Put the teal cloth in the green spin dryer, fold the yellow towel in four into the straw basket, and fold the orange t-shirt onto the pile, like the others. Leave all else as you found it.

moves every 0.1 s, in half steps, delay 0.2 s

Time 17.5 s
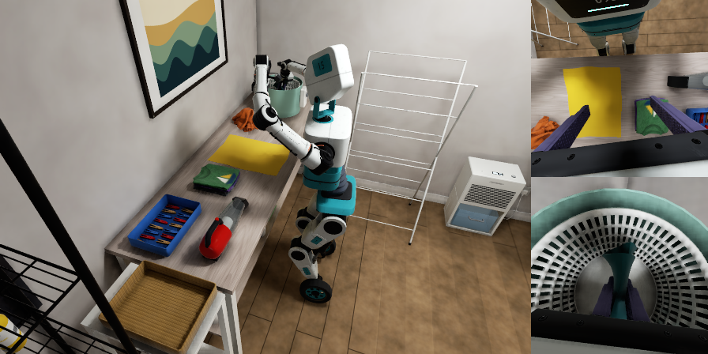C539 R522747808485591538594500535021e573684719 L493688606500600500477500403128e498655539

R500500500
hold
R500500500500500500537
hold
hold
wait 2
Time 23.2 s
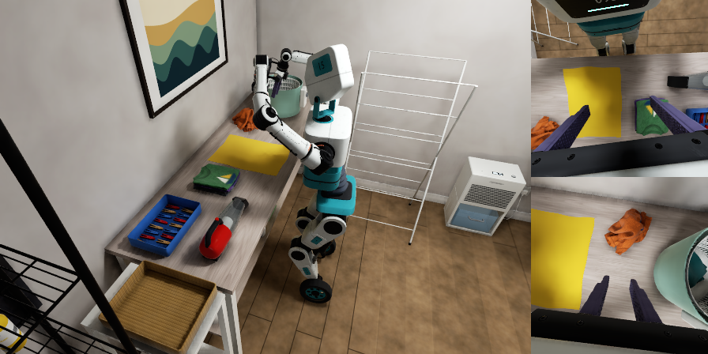C539 R509715720476597508531500595044e599664711 L493688606500600500477500403128e498655539

R480524442498482500500
R485516457500486502500
R492508475
R499502492498498500500
R500500500
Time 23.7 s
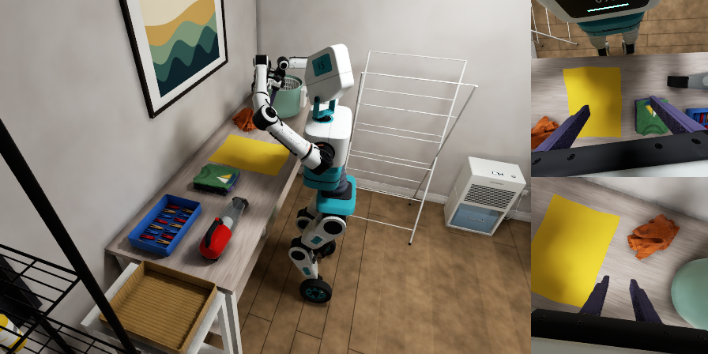C539 R504721705474596504515499599044e596663711 L493688606500600500477500403128e498655539

hold
hold
R500500502
R501500510498502502500
R503502520496504506500
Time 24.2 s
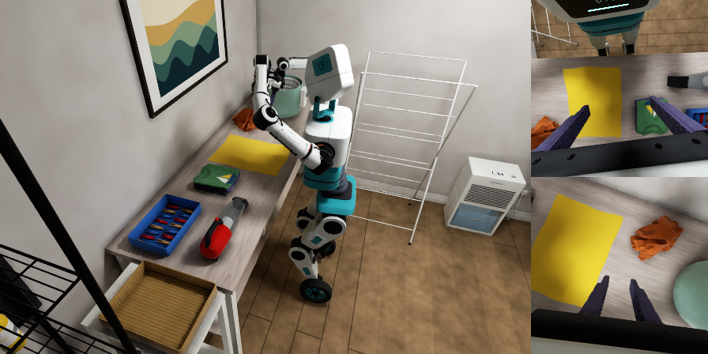C539 R504721705474597503514500599044e595663711 L493688606500600500477500403128e498655539

R504504528495506508500
R503506536493506508500e519530511
R503510542491506509500e521538513
R503516544489508509500
R501524546487508509500
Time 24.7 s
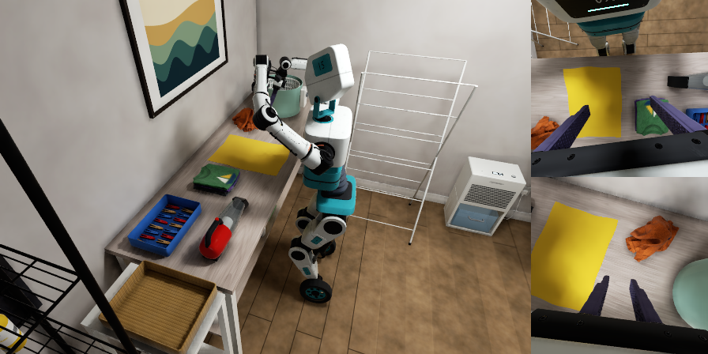C539 R505723714467594498519509598044e601672714 L493688606500600500477500403128e498655539

R495534542485506511500
R490544535485502511500e505580520
R480550523485500509500e491582519
R469556510483496509500e477582518
R454560497485492507500
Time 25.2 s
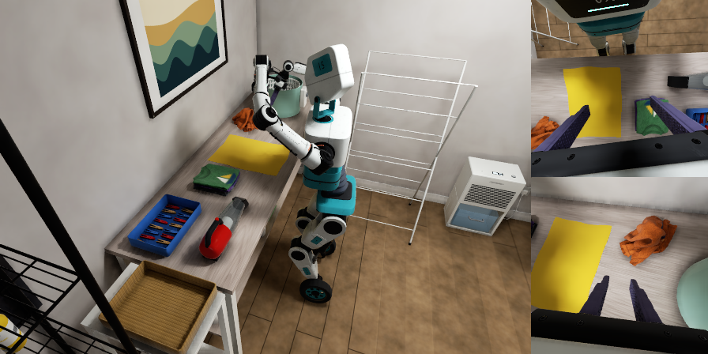C539 R502733723458589485520525595044e602692720 L493688606500600500477500403128e498655539

R441560480487486507500e447580512
R432558463490482505500e437566506
R421548450496478506500e424554501
R414538436500474506500e412544496
R413528428504472504500e408532490
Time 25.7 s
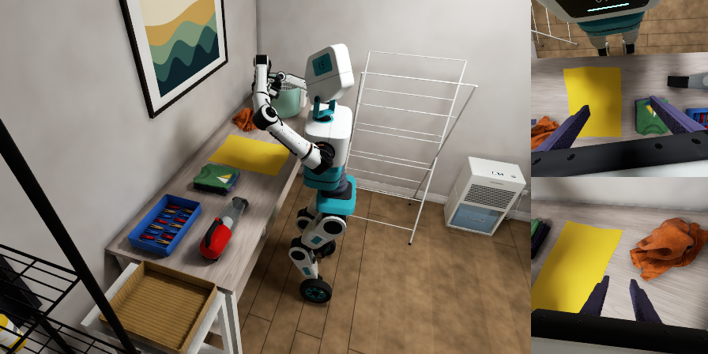C539 R486748716456585471505535594044e586712722 L493688606500600500477500403128e498655539

R413516422508472505500e405516485
R417506420512472505500e403506479
R423496422516472505500e409492476
R429490427518472505500e416478474
R436484435520474505500e422470473
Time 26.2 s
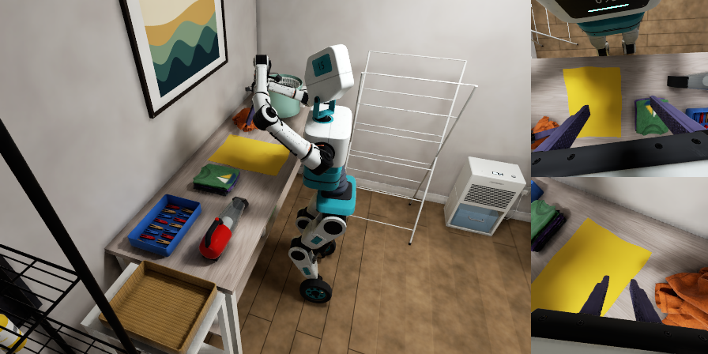C539 R461751693463587466475526593044e560716718 L493688606500600500477500403128e498655539

R446480442522476504500e430472469
R453478451522480504500e440468470
R461478459520482505500e454466475
R468478468518486505500e463474477
R476482476514490503500e475478482
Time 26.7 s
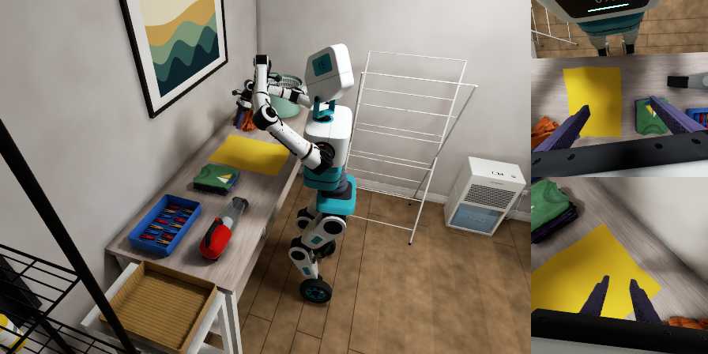C539 R448746680466591476457508590044e542707710 L493688606500600500477500403128e498655539

R483488485510492503500
R491492491506496502500
hold
R500498500
hold
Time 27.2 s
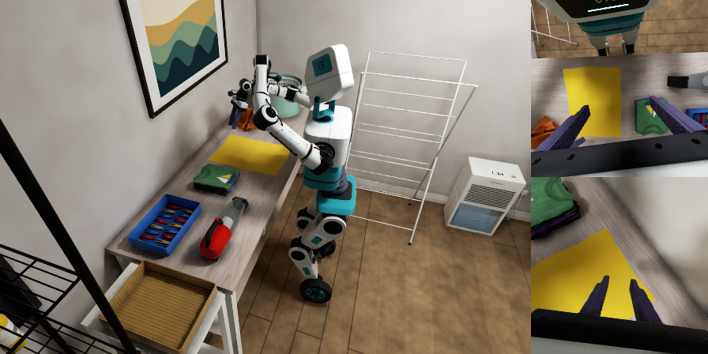C539 R444743676466592481452500588044e537703706 L493688606500600500477500403128e498655539

hold
B500500499
B500500490
B500500474
B500500459
R502500504 L502500504 B500500455
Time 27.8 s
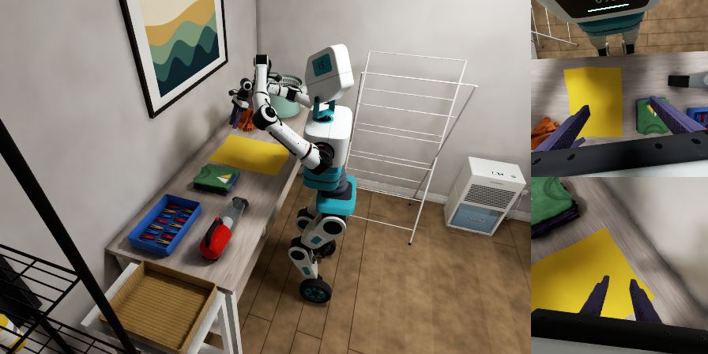C539 R448743681465592482455500589044e541704708 L493688609500600500474500403128e496655542

B500500463
B500500480
L498500496
R496500496
R498500498
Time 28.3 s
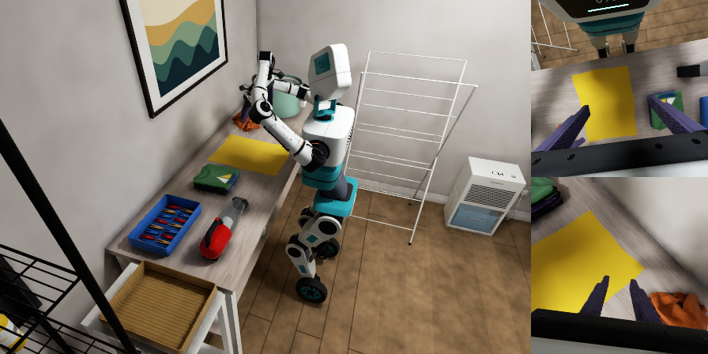C539 R459743696463592486465500594044e555704712 L497688619500600500464500407128e492655552

hold
hold
hold
hold
L494506502500496500500
R498502500 L488514503500490498492e501498492
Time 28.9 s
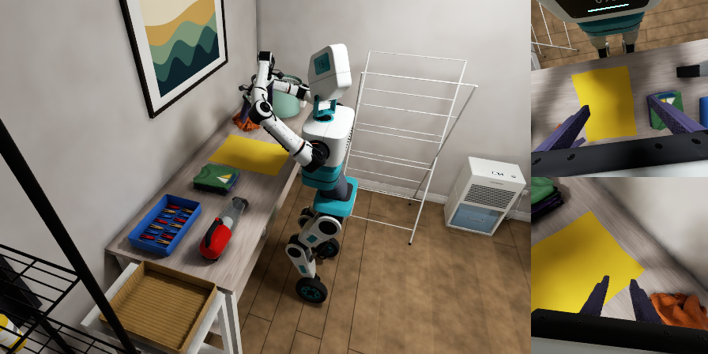C539 R459743695463592486464500593044e555704712 L497688618500600500464500407128e492655552

R498504502500498500500 L478526504500480496500e499496486
R498504502 L470534506502472496485e497496486
R496504502 L463540507502468494500e499496484
R496504500500498500500 L461542507502466494479e497500490
R496504502 L461542507500466494500e490510495
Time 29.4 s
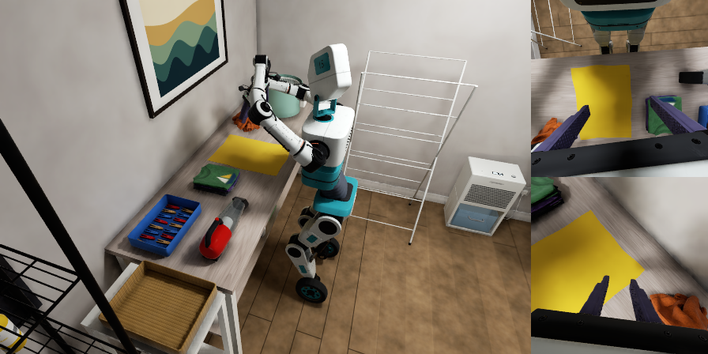C539 R458744695464592486464500593044e554704712 L490696620503600501483501401113e492654549

R496504502500498500500 L461544507500466494493
R496504502500498500500 L459544509502466496500
R496504500500498500500 L459544509502466496493
R496504500500498500500 L461542507502466494500
R496504502500498500500 L461542507500468494494
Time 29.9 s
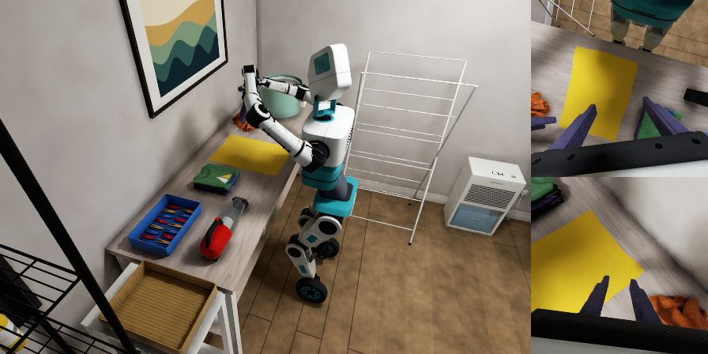C539 R457745696464592485462500592044e553704711 L481706622508600503513502401092e488659548

R496504502500498500500 L459544509500468496500
R496504502500498500500 L461544509500466496493
R496504502 L461542509502466496500
R498504502500498500500 L461544509502466496493
R498504502 L459542509502466494500
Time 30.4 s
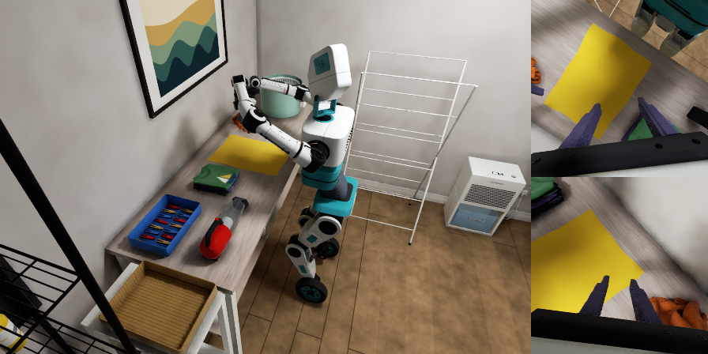C539 R456746696464592484460500592044e552704710 L469719624511599507546501411079e484665549

R496504504500498500500 L459542509502466494496
R492506503 L461538511504466496500
R490508501 L463532513506466498500
R488508503 L463528513506466498500
R488510505 L463526515508466499495
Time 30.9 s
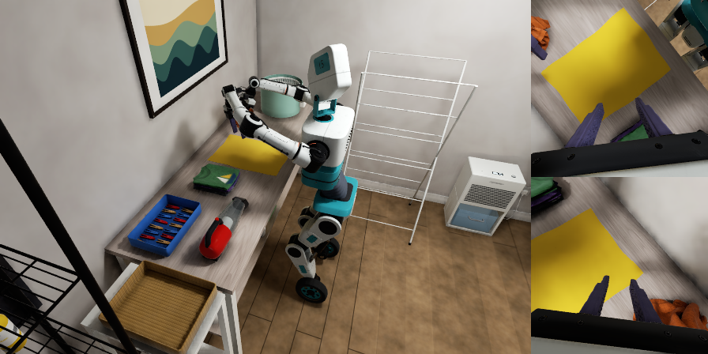C539 R455747697464592484459500591044e551705709 L459729627513598513570501429068e481672549

R488510505 L463526515508468499500e496508496
R488510503 L463526515508468501497
R486508503 L463524515508466501500
R486508505 L461526515508466499500
R486508505 L461526515508466499500
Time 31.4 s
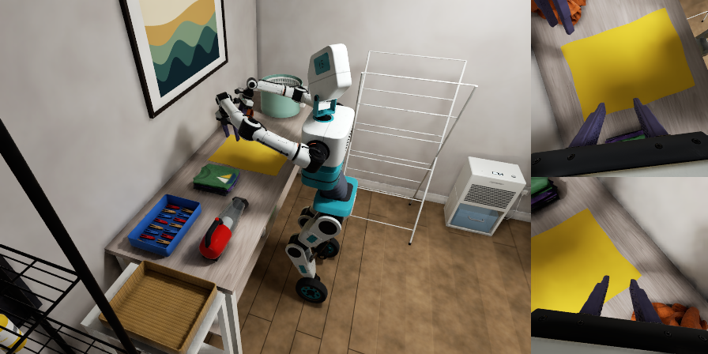C539 R451750698465592484459500591044e548705707 L449737631508597524589504454060e479675549

R486510503 L463526515508468499495
R488510505 L463524515508466499500
R488508505 L461526515508466501497
R486508503 L461526515508466501500
R486508503 L461526513508466499500
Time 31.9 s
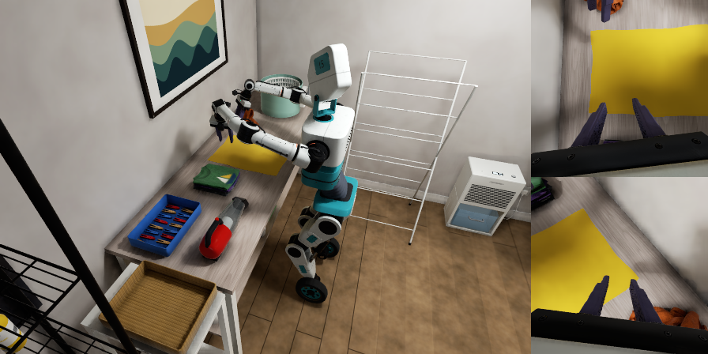C539 R448752699465592484459500591044e544706705 L439744635501595532599504485052e478680550

R486508505 L461526513508468499500
R486510505 L461524513508468501495
R488508505 L463526513508466501500
R488510503 L463526513508466499500
R486516505 L461530513508470499500
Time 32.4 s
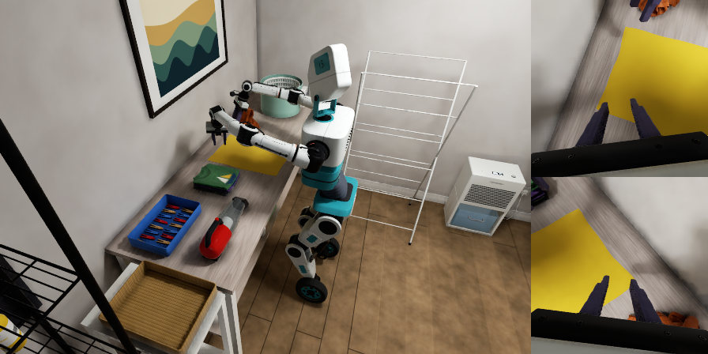C539 R444755700465592484459500591044e541706701 L428751639491592537599503517047e477684552

R484526505 L463538513508474501497
R482542503 L469552514506480500500
R484554503 L475562512502488500500
R488552505 L483554511
R490538503 L491538507
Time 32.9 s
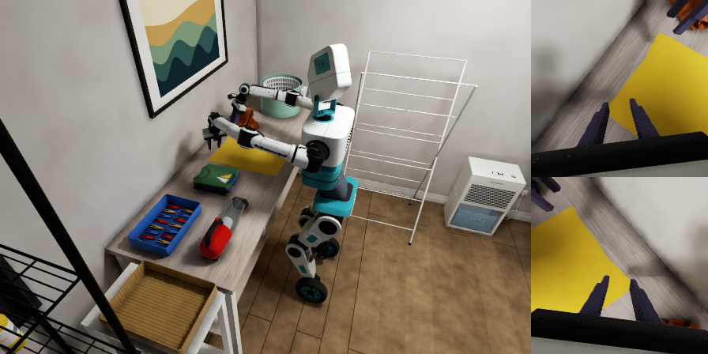C539 R440762701465592484459500591044e536709697 L419762643483590540592500540044e478693559

R496518502 L496518502
R498504500
hold
R500500500
L500500500
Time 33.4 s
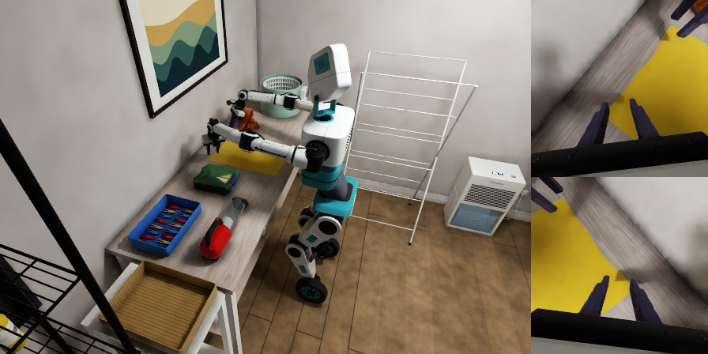C539 R438769702465592484459500591044e535711695 L417769644482590540591500541044e478697561

R500504500 L500504500
R500508498 L500508500500498500500
R500514496 L500514500
R500518496 L498518498
R500520498 L498520498502500500500
R500520498 L498518498
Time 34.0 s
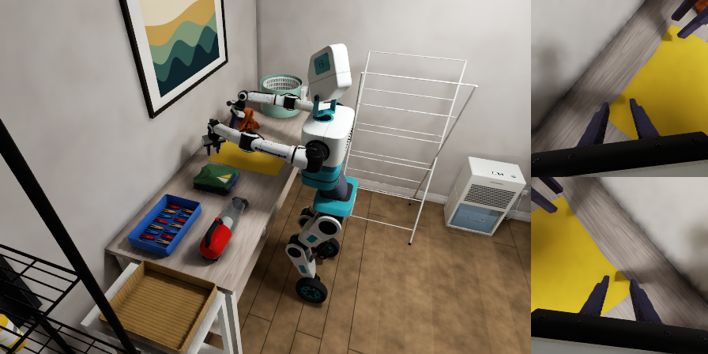C539 R438771701464592484459500591044e535713695 L417771644482590540591500542044e478699561

R500516498 L500516498
R500510498 L500512498
R500506498
hold
hold
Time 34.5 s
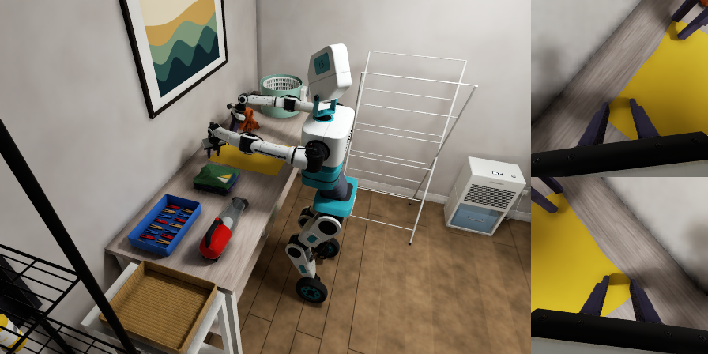C539 R438775701464592484459500591044e535714695 L417775643482590540591500542044e478701560

hold
L500500500
R502504500 L500504500
R502506500 L500506500
R500506500 L500506500
R500506500500500500490 L500504502500500500493
R502506496500500500490 L504502502
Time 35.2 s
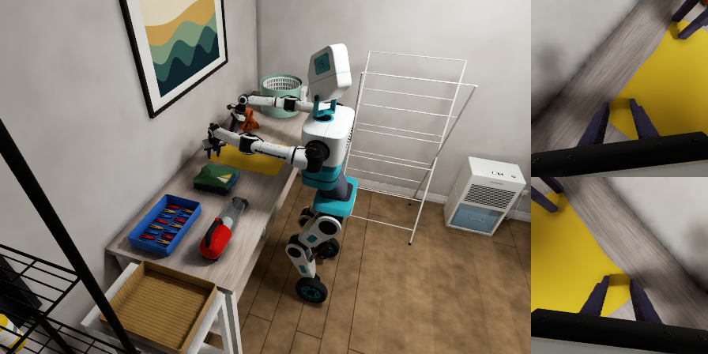C539 R438776700464592484459500591044e535715695 L417776643482590540591500542044e478701560

R502506494500500500490 L506504504500500500490
R503508492 L506504504
R504508494500500498490 L506506502500500500490
R505508492500500498490 L508506503500500498490
R504508494500500500490 L508508503498500498490
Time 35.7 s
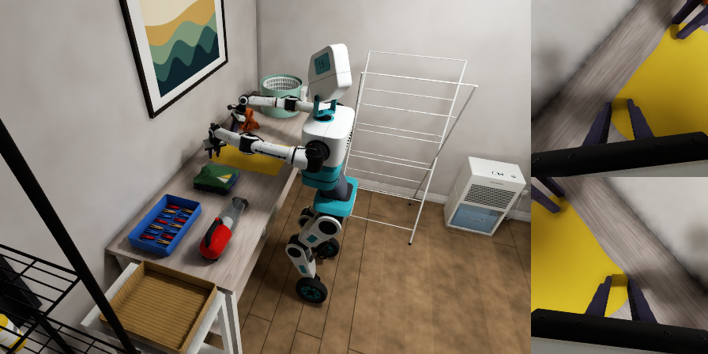C539 R438776699464592484459500591034e537716696 L418776644481589541591500542025e478700560

R504510494 L510508505
R504510494500500498490 L508508505500500500493
R505510492500500498490 L510508505
R505510492500500498490 L508510503498500498495
R505510492 L510510503498500498500
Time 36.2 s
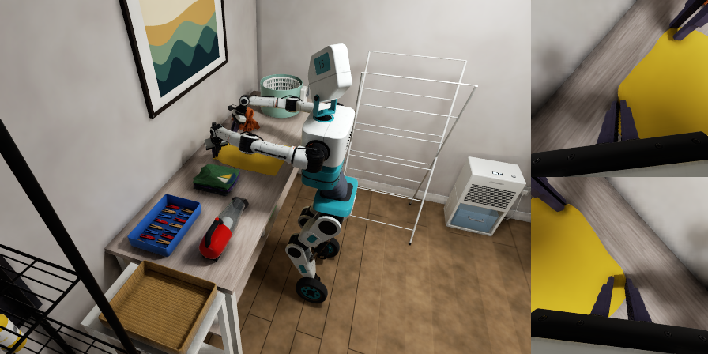C539 R439776698464592484459499591024e538716697 L420776645481589541591500542005e477699559

R502510494498500498491 L508508503
R502510496498500498493
R502510498500498498495 L504508502
hold
hold
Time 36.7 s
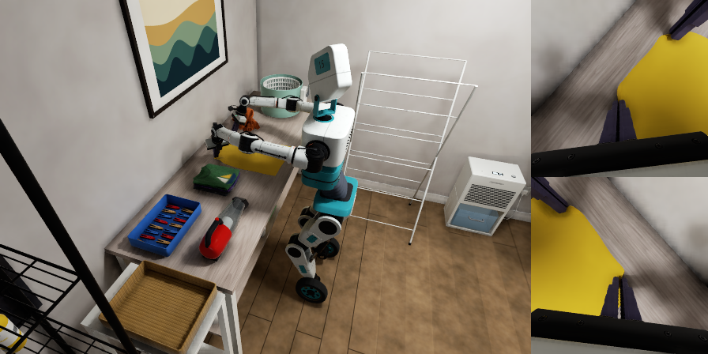C539 R440776696464592484459500591001e539717698 L421776645481590540591500542002e477699559

R500500502500502498507
R500492502500502498516
R498488506500504494500
R495488510503508492527
R493490512503510490500
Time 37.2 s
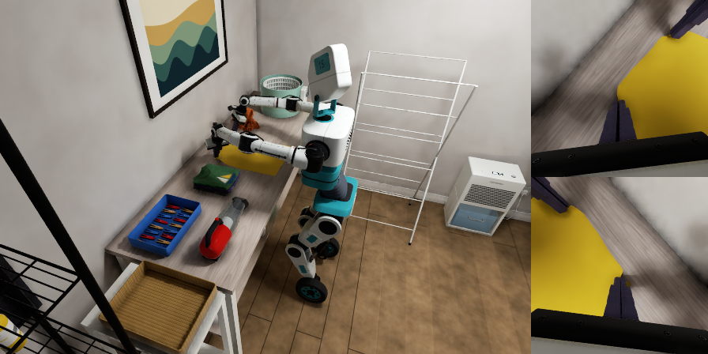C539 R440775697465592485459500591000e537715697 L421776645481590540591500542002e477699559

R497494514505510488510
R495494514505510488500
R495496512505510488507
R495496510503508490500
R497496508502506494500
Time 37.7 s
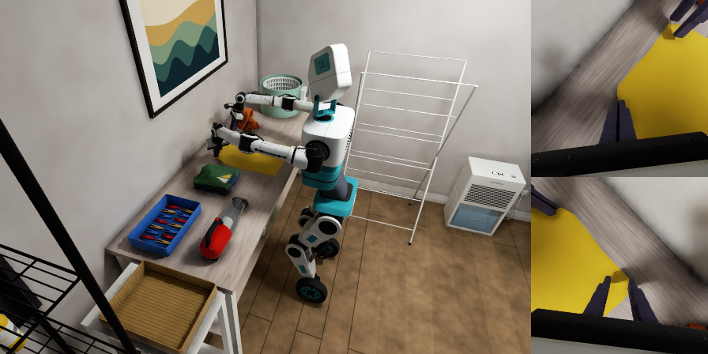C539 R439773700473596490468501595044e529709687 L421776645481590540591500542002e477699559

R500498506502504496500
R500500504
hold
hold
hold
